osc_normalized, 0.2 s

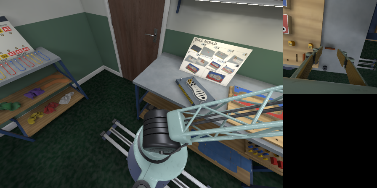R -803 -498 74, 0 0 -100, -100 0 0, 69. Base. Camera 23 147 595, 36 -52 -77, -83 -56 0

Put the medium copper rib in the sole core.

[0.001, -0.007, -0.078, -0.001, 0.000, -0.014, 0.21, 0.000, 0.000, 0.000]
